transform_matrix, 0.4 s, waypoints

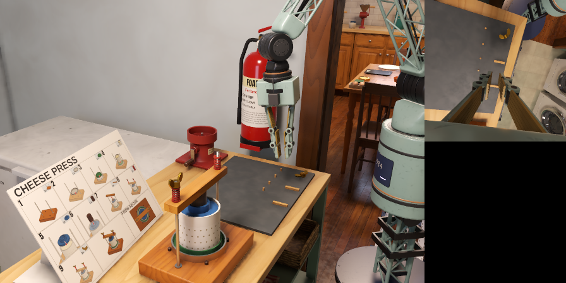R 640 211 1035, -11 8 -99, -83 54 14, 20. Base. Camera 1059 1437 1582, -14 -92 -38, -99 15 1
matrix: -0.544 -0.831 -0.114 0.640 -0.839 0.538 0.082 0.211 -0.007 0.140 -0.990 1.035; gripper: 0.020
base: 0.000 0.000 0.000

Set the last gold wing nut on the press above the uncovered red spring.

matrix: -0.460 -0.870 -0.178 0.545 -0.888 0.451 0.089 0.123 0.003 0.199 -0.980 0.965
